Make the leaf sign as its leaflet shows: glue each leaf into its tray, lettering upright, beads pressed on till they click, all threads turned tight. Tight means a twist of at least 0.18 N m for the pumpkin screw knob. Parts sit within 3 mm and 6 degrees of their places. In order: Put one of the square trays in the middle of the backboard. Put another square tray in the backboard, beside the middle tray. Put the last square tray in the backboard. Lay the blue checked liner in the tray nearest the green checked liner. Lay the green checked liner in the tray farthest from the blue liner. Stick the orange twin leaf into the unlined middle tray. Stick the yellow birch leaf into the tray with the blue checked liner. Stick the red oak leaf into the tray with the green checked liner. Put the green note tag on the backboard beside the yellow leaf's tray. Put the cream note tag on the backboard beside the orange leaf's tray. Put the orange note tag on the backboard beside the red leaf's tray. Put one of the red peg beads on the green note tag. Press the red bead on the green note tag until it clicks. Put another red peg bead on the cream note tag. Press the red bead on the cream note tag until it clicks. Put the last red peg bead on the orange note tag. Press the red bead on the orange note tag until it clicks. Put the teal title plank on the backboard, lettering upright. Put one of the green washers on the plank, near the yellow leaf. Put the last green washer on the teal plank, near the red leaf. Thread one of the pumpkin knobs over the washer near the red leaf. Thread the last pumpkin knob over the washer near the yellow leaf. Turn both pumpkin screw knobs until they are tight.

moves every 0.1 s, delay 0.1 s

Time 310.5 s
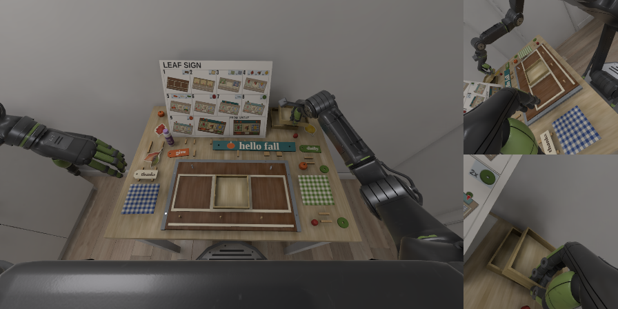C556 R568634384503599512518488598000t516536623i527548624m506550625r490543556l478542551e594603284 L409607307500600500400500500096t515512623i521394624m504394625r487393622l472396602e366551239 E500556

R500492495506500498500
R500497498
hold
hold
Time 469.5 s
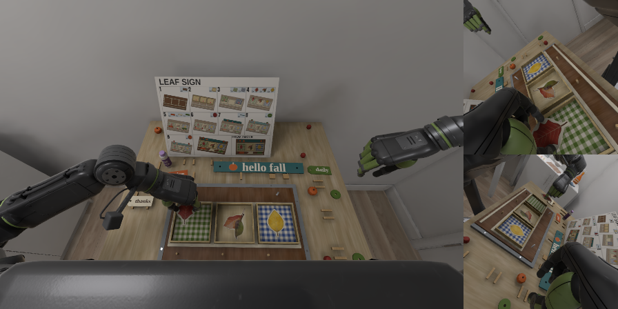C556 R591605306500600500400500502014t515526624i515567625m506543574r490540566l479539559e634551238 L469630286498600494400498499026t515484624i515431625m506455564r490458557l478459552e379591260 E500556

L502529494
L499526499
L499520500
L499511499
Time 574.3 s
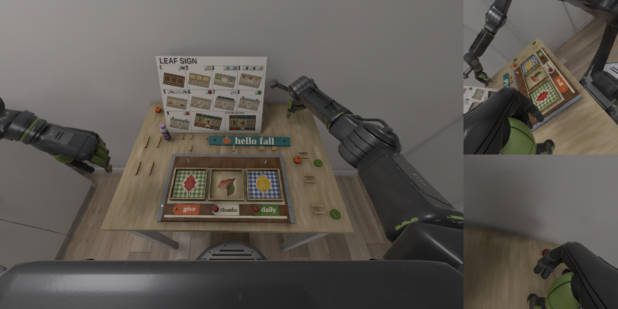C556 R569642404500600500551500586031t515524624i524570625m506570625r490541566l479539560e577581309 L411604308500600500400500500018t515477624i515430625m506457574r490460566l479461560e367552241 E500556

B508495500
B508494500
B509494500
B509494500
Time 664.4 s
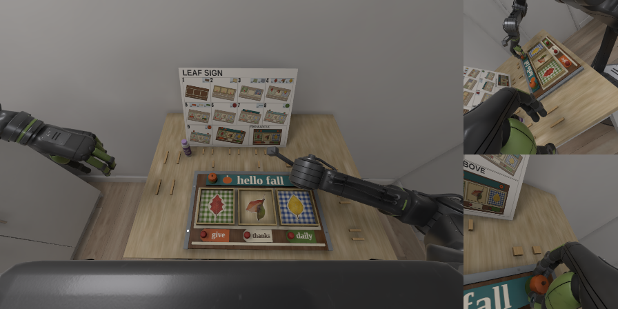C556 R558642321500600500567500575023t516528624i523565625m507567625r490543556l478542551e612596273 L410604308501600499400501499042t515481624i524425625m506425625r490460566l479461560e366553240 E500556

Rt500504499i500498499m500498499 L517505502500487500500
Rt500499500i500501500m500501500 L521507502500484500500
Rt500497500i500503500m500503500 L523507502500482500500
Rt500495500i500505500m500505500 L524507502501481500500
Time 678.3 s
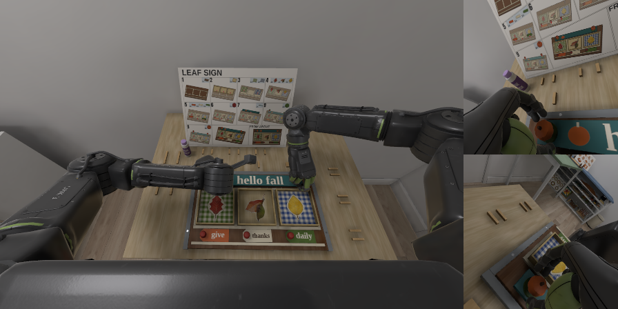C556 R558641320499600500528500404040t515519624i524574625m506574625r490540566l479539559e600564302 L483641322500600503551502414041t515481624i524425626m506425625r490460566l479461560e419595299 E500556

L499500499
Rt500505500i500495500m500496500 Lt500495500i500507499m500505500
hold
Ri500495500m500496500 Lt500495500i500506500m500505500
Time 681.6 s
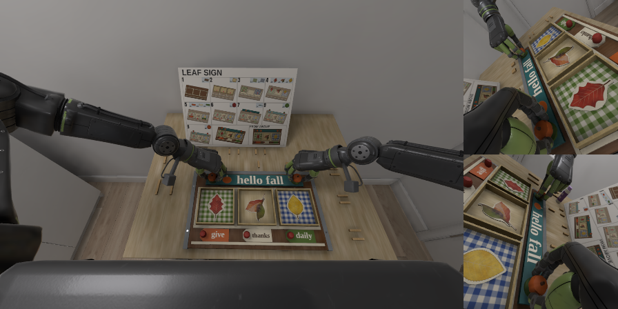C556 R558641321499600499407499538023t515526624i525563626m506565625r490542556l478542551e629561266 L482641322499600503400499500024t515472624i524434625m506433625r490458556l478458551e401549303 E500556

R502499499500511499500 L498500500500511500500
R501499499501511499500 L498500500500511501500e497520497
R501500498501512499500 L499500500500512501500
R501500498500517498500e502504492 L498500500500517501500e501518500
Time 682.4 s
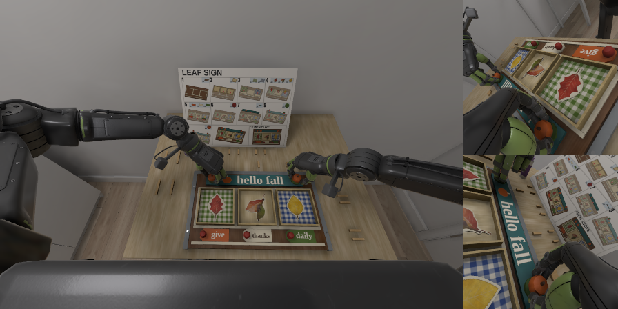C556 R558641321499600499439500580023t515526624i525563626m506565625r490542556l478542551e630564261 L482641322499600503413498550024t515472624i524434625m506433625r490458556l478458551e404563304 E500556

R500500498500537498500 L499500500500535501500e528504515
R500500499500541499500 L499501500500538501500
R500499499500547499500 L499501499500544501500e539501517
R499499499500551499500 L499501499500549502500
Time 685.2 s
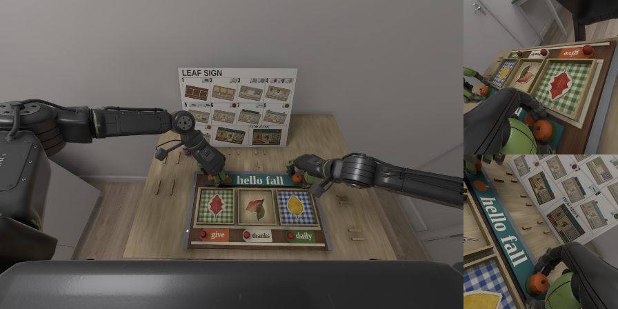C556 R558642320501600499440501580041t515519624i524574625m506575625r490540566l479539559e630563261 L482642322499600502414498550041t515481624i524426625m507425626r490460566l479461559e402563303 E500556

R500499500501474501500 L499499499500475499500
R500499500500474500500 L500499499500476500500e493485497
R500499500500476500500 L499499499500478500500
R499499499500477500500 L499499499501479499500e498480500
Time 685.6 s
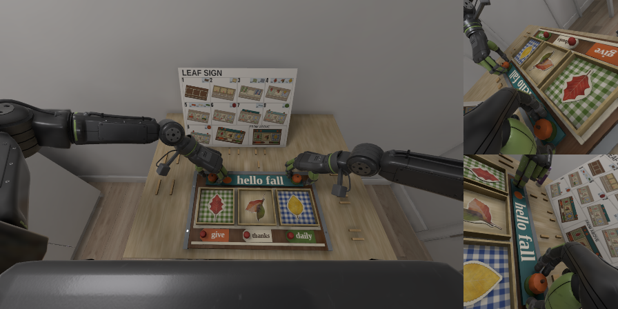C556 R559642321500600499414501551041t515519624i524574625m506575625r490540566l479539559e629561264 L482642322499600502401498515041t515481624i524426625m507425626r490460566l479461559e398557301 E500556

R499498499500477500500e496498512 L499499498501479499500e501480503
R499498499500477501500 L500499498500479500500e497493499
R499499499500477501500e494502514 L500499497499478500500e489514491
R499499498500475500500 L500499498500477499500e481532483
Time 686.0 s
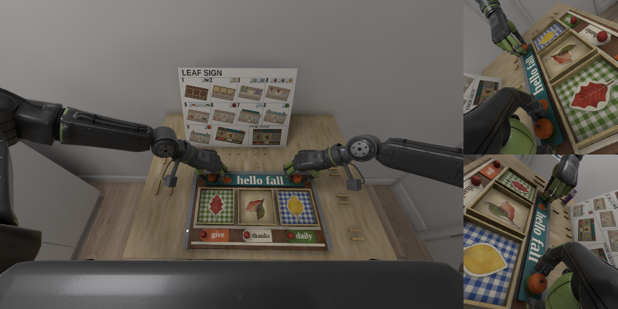C556 R559641321500600499402500519041t515519624i524574625m506575625r490540566l479539559e627561269 L482641322499600502401499483041t515481624i524426625m507425626r490460566l479461559e396554300 E500556

R499498499501474500500 L499499500501475499500
R499500499500475500500 L498500500501475500500
R499499500500469500500 L500499500501470500500
R500499499500457500500e480503532 L501499500500459499500
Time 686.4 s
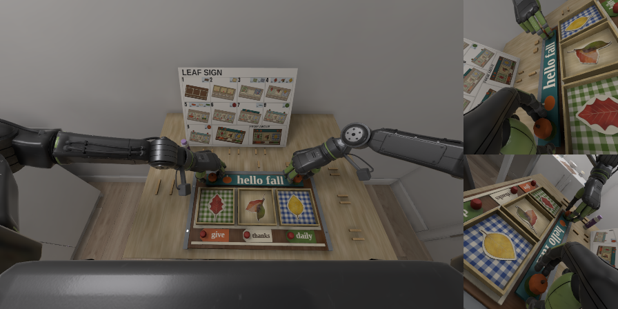C556 R559641321500600500402500479041t515519624i524574625m506575625r490540566l479539559e623563278 L482642322499600502415500448041t515481624i524426625m507425626r490460566l479461559e391569293 E500556

R500499499500450500500 L500499501501452498500
R499499500501448500500 L500499501501450499500
R499499500501447500500e469502534 L501499500501449499500e535535511
R500499500500447499500 L502499499501450499500e543529515
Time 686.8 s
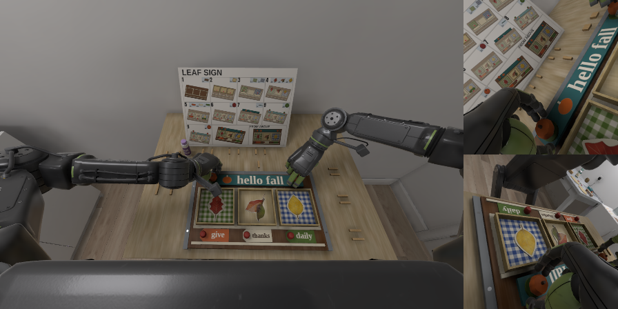C556 R559641321499600500443499418041t515519624i524574625m506575625r490540566l479539559e611565292 L482642322500600502471501404041t515481624i524426625m507425626r490460566l479461559e400586293 E500556

R500499499500447499500 L502499499500450500500e547527514
R500499499501447499500 L501500499500449500500
R500499499501459499500 L501500498500461501500e539519506
R499499499500480499500 L501500498500482501500
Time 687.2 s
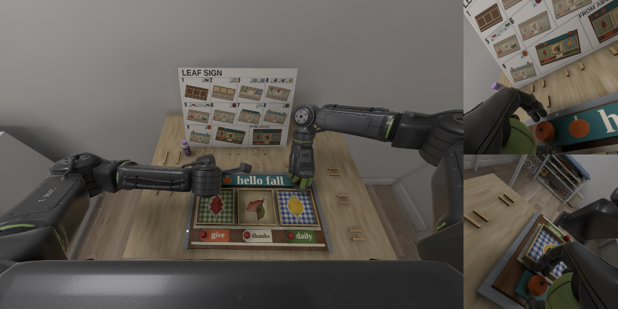C556 R558641320499600499518500402041t515519624i524574625m506575625r490540566l479539559e601564301 L482642322501600502544502410041t515481624i524426625m507425626r490460566l479461559e418597297 E500556

hold
hold
hold
hold
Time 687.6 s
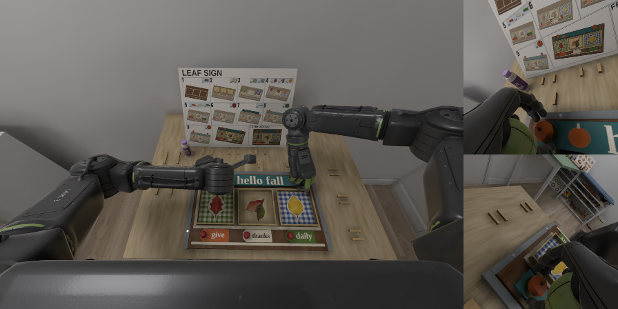C556 R558642320500600499528499404041t515519624i524574625m506575625r490540566l479539559e600564302 L482642322499600503551503414041t515481624i524426625m507425626r490460566l479461559e420597297 E500556

hold
R499499499
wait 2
R499499499t500505500i500496500m500495500 Lt500494500i500505500m500506500
hold
Ri500496500m500495500 Lt500495500i500505500m500506500
Rt500504500i500496500m500495500 Lt500495500i500505500m500506500
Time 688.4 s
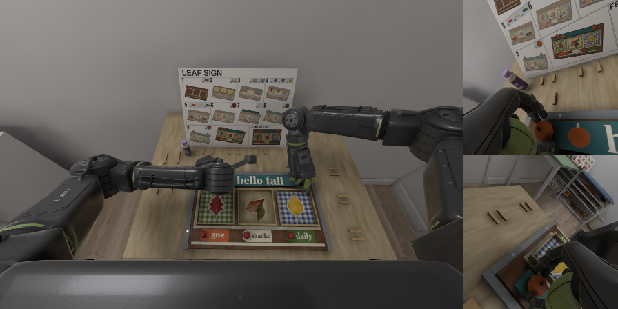C556 R558642320500600499528499404033t515523624i524571625m506570625r490540566l479539559e600564302 L483642322499600502551503414031t515476625i524430625m507431626r490460566l479461559e420597298 E500556

Ri500496500m500495500 Lt501500500i500505500m500506500
Rt500499500i500496500m500495500 Lt500501500i500505500m500501500
Rt500498500i500496500m500495500 Li500505500
Ri499496500m500501500 Lt500497500i500501500m500503499
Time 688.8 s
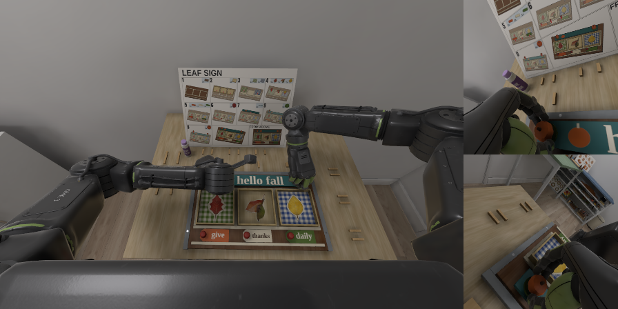C556 R558642320500600499528499404028t515522624i524566625m506565626r490540566l479539559e600564302 L483642322499600503551503414027t515477625i524436626m507433626r490460566l479461559e420597298 E500556

Rt500506499i499499500m500498499 Lt501489498i499504499m499507498r500499499l500500499
Rt501514497i499496498m500494497r500500497l500500498 Lt501484496i499507497m499510496r500500497l500500497
Rt501515497i499495498m500493497l501500497 Lr500500497l501500497
Ri499494498r500500497 Lt501484496i499508498m500510497r500500497
R499499499501512500500i499493498m500493497r500500497l501501497 L499499498500511500500m500510497r500500497l501499498
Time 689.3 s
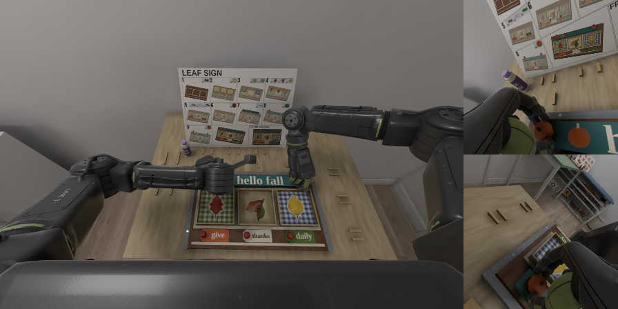C556 R558642320500600499528499404025t515526624i524566625m506565625r490540563l479539557e600564302 L483642322499600502551502414024t515474624i524437625m506435626r490460562l479461556e420597297 E500556

R500499499501534500500r500500497e514500490 L499499498500532501500l500500498
R500499499500549500500r500500497l500500498 L498499498500546501500t500483495i498509497m499511496r500500497l500500498e458470498
R500499500500553500500t502514497m499492498r500500497l500500498 L498499498499550501500t500480495i498510497m499512496l500500498
R500499500500553500500t503516496i499492498m499491497l500500498 L498499498499551501500t500479494m500512495r500499497l500499498e456465489
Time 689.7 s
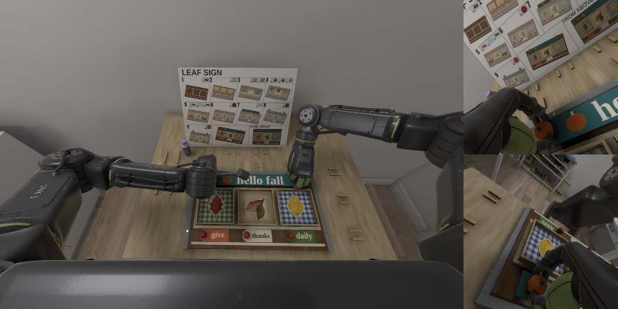C556 R558641321500600500465500406024t514526624i524565625m506565625r490540560l479540554e608564295 L483642322499600502494502400023t516474624i524436625m506435626r490460559l479461554e405586296 E500556

R501499499500554500500t503517496i499491498m499490497r500501497l500501498 L497499498500552501500m500512495l500499498
R501499499500554500500t503518495i498490497m500489496l500501498 L497499498500551501500t499480494e469463491
R501499499500553500500 L496500498499551501500i499511496r500499499l500499499
R501499499500546500500r500501499l500501499e522493468 L496499498499544500500e493458506
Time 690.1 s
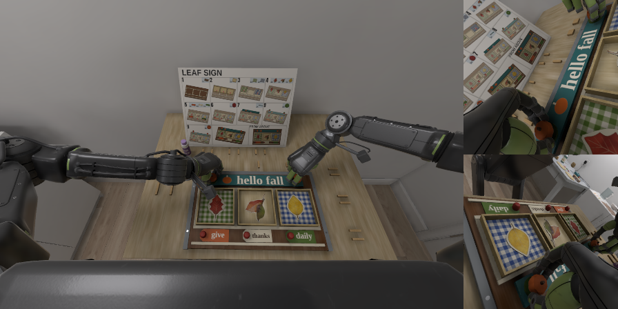C556 R558642321500600499408500461024t514527624i524566625m506565625r490541557l478541551e621564280 L482642322498600502425500434023t516473624i524436626m506435626r490459557l478459552e392570294 E500556

R501499499500535500500 L496499499499532500500
R501499499500527500500 L497499499500524500500r499499499l500499499
R501499499501524500500r499502499 L497499499500522500500
R501499499501523499500e507492487 L496499500499522501500e519466515
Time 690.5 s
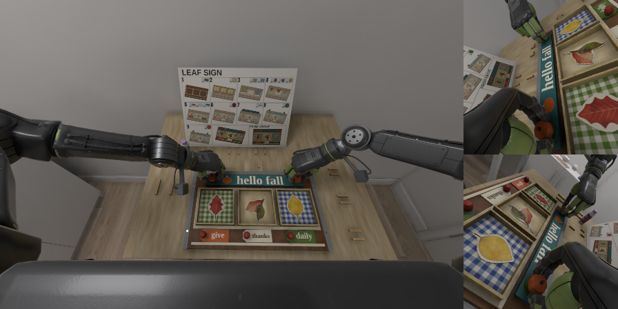C556 R558641321499600499400499506024t515527624i523566625m506565625r490542556l478542551e626562271 L482642321500600503404500471023t515473624i525436625m506434626r490458556l478458551e395556299 E500556

R501499498500522499500e503494493 L496499501500521501500e515477512
R501499499500521499500 L497499501500519501500e505500504
R501499498500520499500 L497499501500519501500
R500499498500520499500 L497499501500519501500e496524496
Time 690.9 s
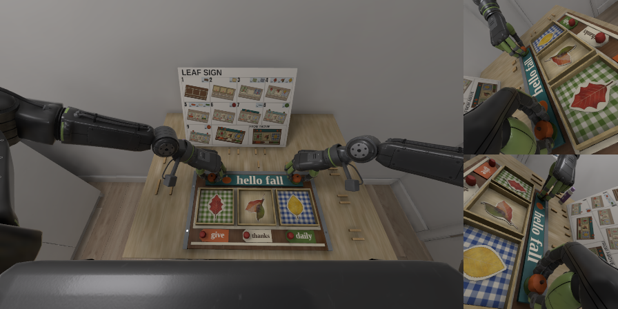C556 R558641321500600499407500537024t515527624i523566625m506565625r490543556l478542551e628559267 L482642322499600502400499501023t516473624i525436625m506434626r490458556l478458551e398554302 E500556

R500499498500520500500 L497499501500519501500e497525496
R500499498500522500500e503504490 L497499501500521501500e501524498
R500499498500524499500 L497498501500524500500
R499499498500526499500e502511490 L497498501500525500500
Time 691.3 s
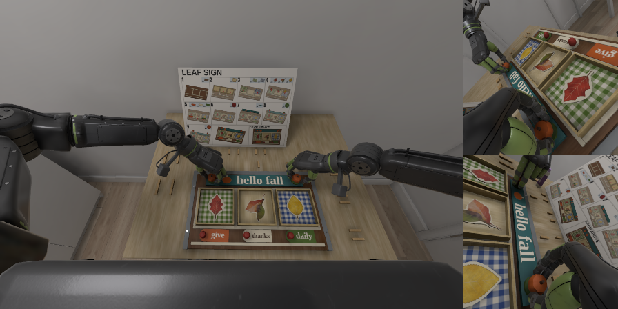C556 R558641321499600499425500566024t515527624i523566625m506565625r490543556l478542551e629560263 L482641321500600502405499532023t516473624i525436625m506434626r490458556l478458551e398564301 E500556

R499499498500527499500 L498499501501526501500
R499499498500531499500 L498499501501529501500
R499499498500536499500 L498498501500533501500
R499499499500540499500 L498499502500538502500e530501516
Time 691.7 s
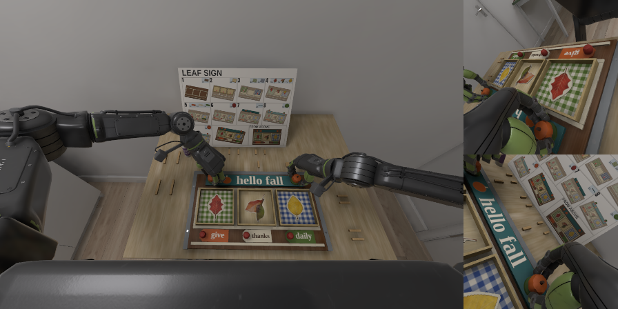C556 R558642321500600499462501593024t515527624i523566625m506565625r490543556l478542551e629566262 L482642322500600502428498570023t515473624i525436625m506434626r490458556l478458551e406567305 E500556

R499499499500545499500 L498499501500543502500
R498499500500551499500e479529532 L498499501500548502500e541498518
R498499500500554499500 L499499501500550502500
R498499500500552499500 L499498501500549501500e539494512
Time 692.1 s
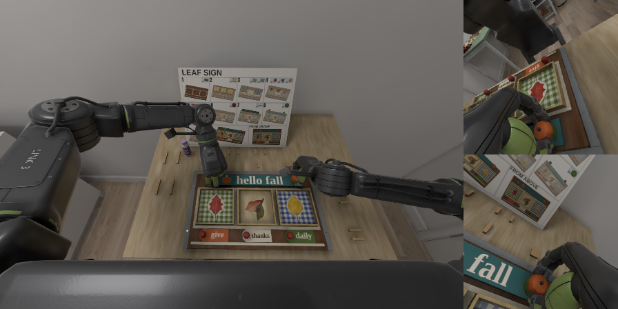C556 R558642321499600499535501594024t515526624i523565625m506564625r490543556l478542551e621578274 L481642322499600502490498600023t515473624i525437625m506435626r490458556l478458551e423566313 E500556

R498498499500533499500 L499498500500532501500
R497498499500512499500t502519495i499492498 L499498500501512501500
hold
hold
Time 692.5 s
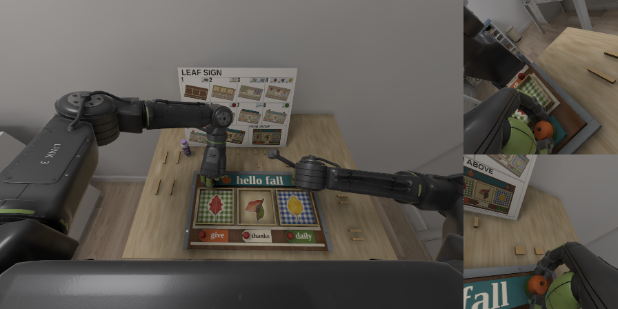C556 R558641321499600500561501579024t514526624i523565625m506564625r490543556l478542551e615583279 L481642322499600502519498598023t515474624i525437625m506435626r490458556l478458551e429565314 E500556

Rt501510498i500495499m500494498 Lt499489497i499506498m500508497
Rt500501500i500499500m500499500 Lt500499500i500501500m500501500
Rt500498500i500502500m500502500 Lt500502500i500498500m500498500
Rt500496500i499504500m500504500 Lt500503500i500496500m500496500
Rt500493500i500507500m500509500r500499502l500499501 Lt500508500i500491500m500491500r500501502l500501501
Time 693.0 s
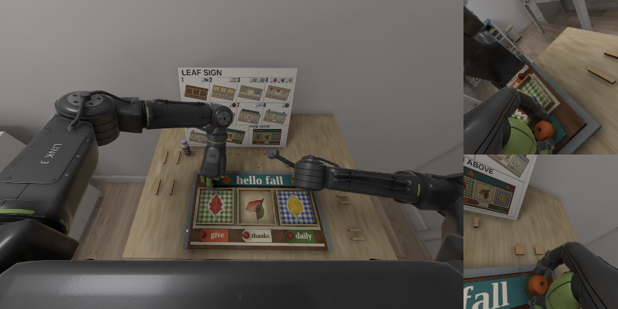C556 R557641321499600500561501579029t514523624i524568625m506568626r490543556l478542551e615583279 L481641322499600502519498598028t515476625i525434625m506432626r490458556l478458551e429565314 E500556

R499499499t501495500i500506500m500509499r500498504l501498503 Lt500506500i499491500m500491499r500501504l500502504
Rt501498500m500505499r501497505l501498506 Lt500503500i499494500m500496499r501503504l501503504
Rm500501500r500499506 Lr500501506l501501505
R500499499500490500500 L500499499500491500500
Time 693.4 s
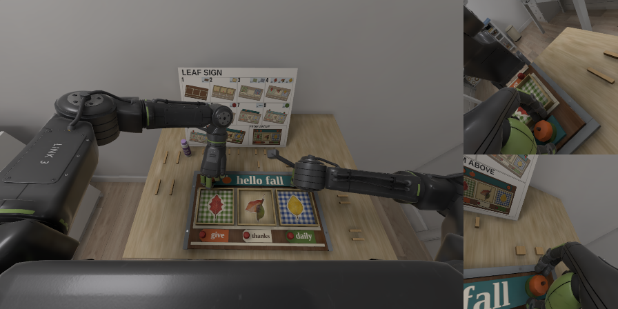C556 R557641321499600500561501580041t515519624i524574625m506575625r490540561l479540556e615583279 L481641322499600502519498598041t515481625i524425625m506425625r490461561l478461555e429565314 E500556

R500499499500469500500m500499500r500501503l500500502e520479482 L499500499500470499500m500501500r500499503l500500503
R500499498501453500500m500499500r500500502l500500502 L499500499500455499500r500500502
R500498498501447500500r500500502 L498498499501450499500r500500502l500500502e459501486
R500498498500448501500 L499498499501451498500r500500502
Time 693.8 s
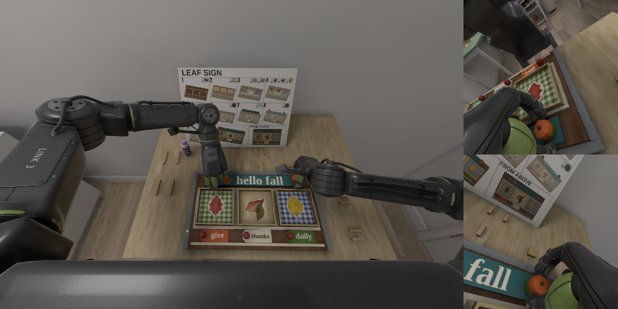C556 R558642321500600499504501600040t515519624i524574625m506574625r490541565l478540559e625572268 L481642322498600503461497592041t515481625i524425625m506425625r490460565l478461558e416566310 E500556

R500498498500454501500r500499501l500500501e515471479 L499499499500457498500l501500501
R500498499501459501500 L499499499500461498500
R500498500501464501500 L499499499500466499500e473495485
R500498500500469501500 L499499499500471499500
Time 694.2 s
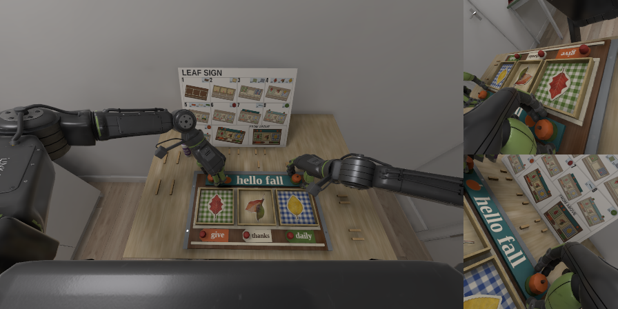C556 R558642320501600499444501583040t515519624i524574625m506574625r490540566l478540560e630563262 L481642322499600502416498554041t515481625i524425625m506426625r490460566l479461560e403566304 E500556

R500498500500473501500 L500499499501474499500
R500499500501474501500 L499499498501475499500e487492492
R500499500501473500500 L499499499500475499500e490486495
R500499499500473500500 L499499499500475499500
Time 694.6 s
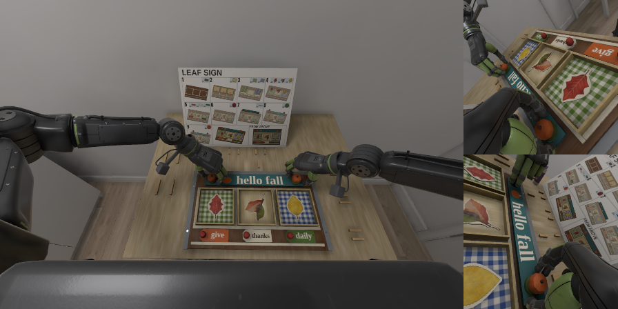C556 R559642321500600500415500553040t515519624i524574625m506574625r490540566l478540560e629559265 L481642322499600502401498517041t515481625i524425625m506426625r490460566l479461560e397561300 E500556

R500499499500472500500 L499499499500474499500
R499498500500472500500e495508511 L500499498500474499500e493495495
R498498499500471501500 L501499497500474500500e489515489
R499499498500469501500 L501499498500472499500e486535481
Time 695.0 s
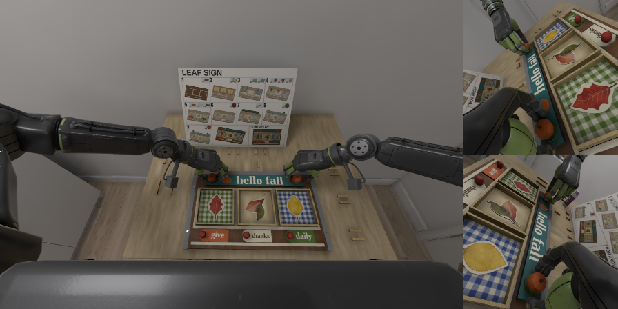C556 R558642321500600499401500513040t515519624i524574625m506574625r490540566l478540560e627562270 L482642321499600502402499478041t515481625i524425625m506426625r490460566l479461560e393561297 E500556

R499499499501469500500 L500499500501470499500e488542478
R499499499500466500500 L499499500501466500500
R499499499500458500500 L499499500501460500500
R500500500500453500500 L500499501501455499500
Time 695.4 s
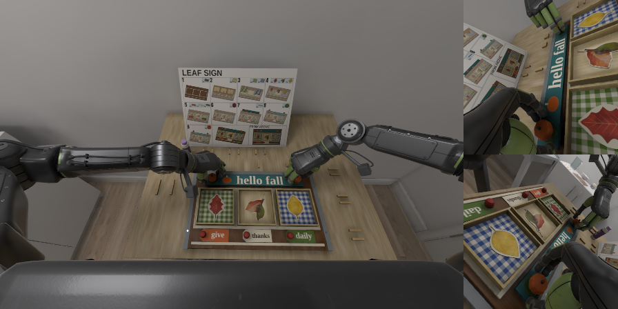C556 R558642321499600500413499451040t515519624i524574625m506574625r490540566l478540560e621565280 L482642322499600502433500426041t515481625i524425625m506426625r490460566l479461560e391578289 E500556

R500500500500449500500 L501499501501451499500
R499499499501447500500 L501499500501450499500
R499499499501447499500e470500532 L501499499501449499500e541532513
R500499499501452499500 L501499498500453500500e544524515
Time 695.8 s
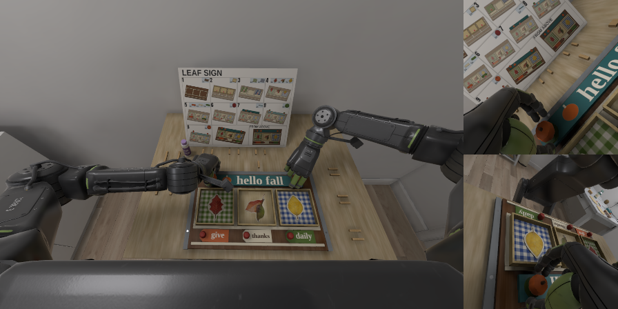C556 R558641321499600500473499404040t515519624i524574625m506574625r490540566l478540560e609567294 L482641322501600502502502400041t515481625i524425625m506426625r490460566l479461560e403593291 E500556

R500499500500464499500e479494520 L501499499500466501500
R500499500500476499500 L501500499500478501500
R500499499501481499500 L501500499500483501500
R499498499501482500500 L501499499500483500500
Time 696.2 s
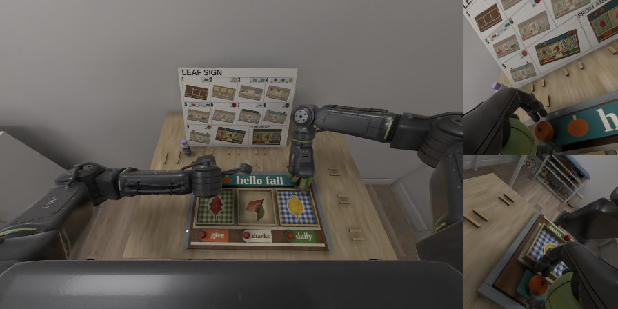C556 R558641321499600500511500401040t515519624i524574625m506574625r490540566l478540560e603565300 L483641322500600502537502407041t515481625i524425625m506426625r490460566l479461560e415600293 E500556

R499499499500483500500 L502499498500484500500e516495512
R499500499500485499500 L500499499500486500500e512473526
R500499499500492499500 Le506476520
L498499500500498501500
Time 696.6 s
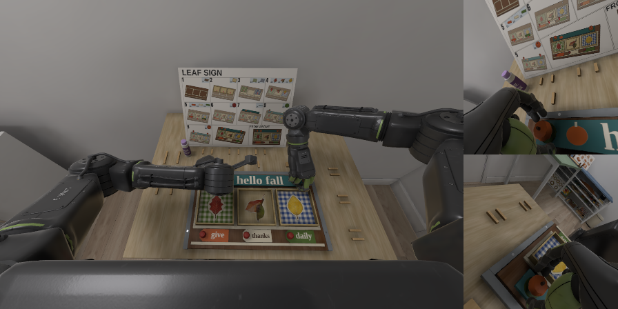C556 R558642321500600499528500404040t515519624i524574625m506574625r490540566l478540560e600565302 L483641322500600503551503414041t515481625i524425625m506426625r490460566l479461560e420595299 E500556

hold
L500499498500500500500
R499499499
Rt500504500i500497500m500497500 Lt500496500i500503500m500503500
